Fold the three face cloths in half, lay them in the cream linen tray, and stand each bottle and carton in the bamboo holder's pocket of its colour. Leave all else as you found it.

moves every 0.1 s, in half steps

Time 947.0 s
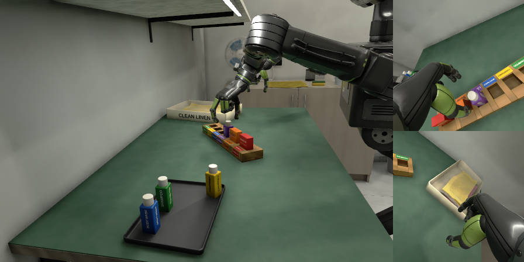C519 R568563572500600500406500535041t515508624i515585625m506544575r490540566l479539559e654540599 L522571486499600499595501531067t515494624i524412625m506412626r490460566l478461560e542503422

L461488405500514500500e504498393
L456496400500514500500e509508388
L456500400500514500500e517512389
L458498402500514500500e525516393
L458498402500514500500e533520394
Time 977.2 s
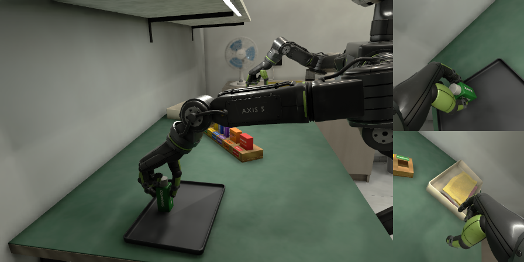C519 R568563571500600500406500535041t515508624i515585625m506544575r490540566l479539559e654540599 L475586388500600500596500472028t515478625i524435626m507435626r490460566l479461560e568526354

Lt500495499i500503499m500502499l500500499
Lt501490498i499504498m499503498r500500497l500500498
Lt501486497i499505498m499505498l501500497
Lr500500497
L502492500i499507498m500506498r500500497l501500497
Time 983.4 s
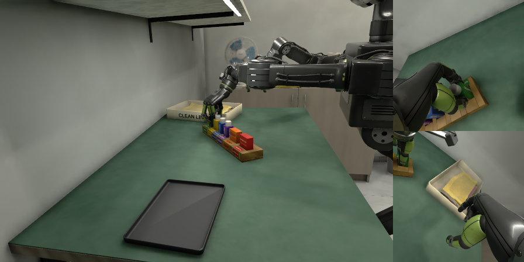C519 R568563571500600500406500535041t515508624i515585625m506544575r490540566l479539559e653540599 L512585527499600499595501532026t515476624i523436626m507436625r490457556l478458551e548530459

hold
L501498496
Lt500490498i500505498m500503499
Lt500497500i500502500m500501500
Lt500501500i500499500m500499500
Lt500503500i499497500m500497500
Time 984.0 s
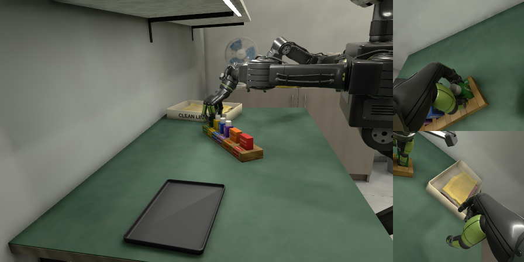C519 R568563571500600500406500535041t515508624i515585625m506544575r490540566l479539559e653540599 L512585526499600499595501532028t515478625i524435626m507435625r490457556l478458551e548530459

Lt500505500i499495500m500495500
L500496498t500516500i500481500m500482500r500502504l500502504
Lt500515500i500479500m500480500r500501503l500501503
Lt500510500r500502507l501502506
Li500494499r500500504
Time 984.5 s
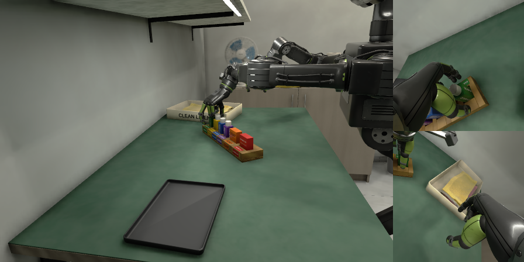C519 R568563571500600500406500535041t515508624i515585625m506544575r490540566l479539559e653540599 L512585527499600499595501532065t515494625i523413626m507414625r490459561l478460556e548530459

Lr500500504l500500503
Lr500500502l500500502
L503496496r500500502
L503490496
L501476496r500501501l501500501
L500460498r500501501
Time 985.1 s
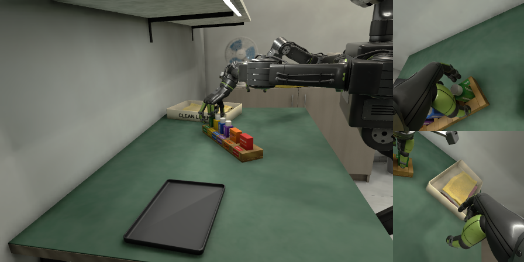C519 R568563571500600500406500535041t515508624i515585625m506544575r490540566l479539559e653540599 L512583526499600499595501532066t515494625i523413625m507413625r490459565l479461559e548529458

L502436498
L507418495r500500501
L527416487
L547428479e495456483
L555458478e495468483
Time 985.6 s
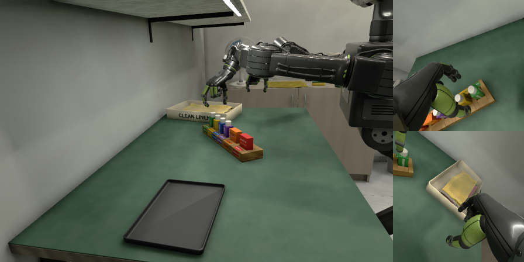C519 R568563571500600500406500535041t515508624i515585625m506544575r490540566l479539559e653540599 L517564525499600499595501532066t515494625i523413625m507413625r490460566l479461559e548519456

L549484479e496478487
L529500485
hold
hold
hold
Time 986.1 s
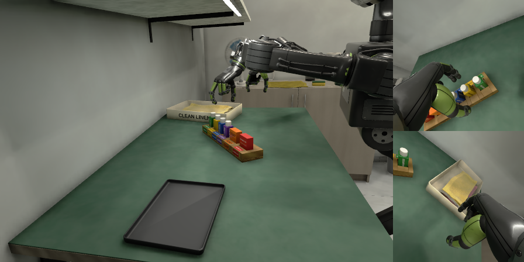C519 R568563572500600500406500535041t515508624i515585625m506544575r490540566l479539559e653540599 L524562522499600499595502532066t515494625i523413625m507413625r490460566l479461559e547516453

hold
hold
L502498498
hold
L502498498
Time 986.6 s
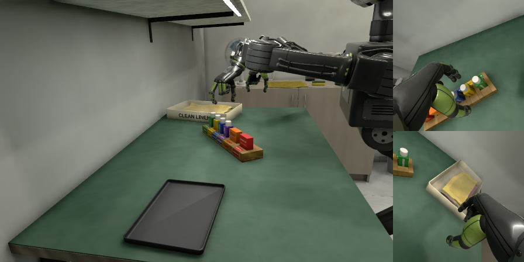C519 R568563571500600500406500535041t515508624i515585625m506544575r490540566l479539559e653540599 L524563522499600499595501532066t515494625i523413625m507413625r490460566l479461559e547516453

hold
hold
hold
hold
hold
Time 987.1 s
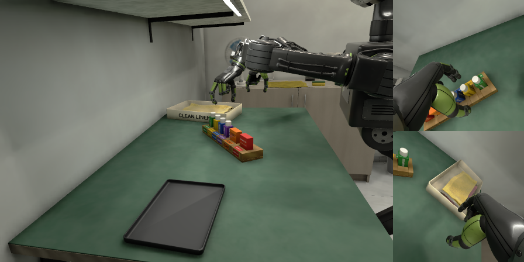C519 R568563571500600500406500535041t515508624i515585625m506544575r490540566l479539559e653540599 L524563522499600499595501532066t515494625i523413625m507413625r490460566l479461559e547516453

done
